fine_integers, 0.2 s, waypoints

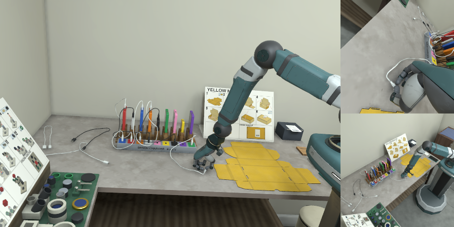R 400 -363 4, -34 -4 -94, 87 -39 -30, 0, tips 17 37 105, 19 59 108, 6 44 74. Base. Camera 695 742 707, -9 -93 -37, -99 6 10
39956,-36328,398,-24468,-16343,4657,0,1714,3660,10470,1880,5861,10815,603,4364,7414,0,0,0

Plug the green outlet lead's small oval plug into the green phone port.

39584,-36199,35,-24529,-16260,4646,84,1734,3529,10684,1875,5882,10826,639,4360,7357,4,0,2
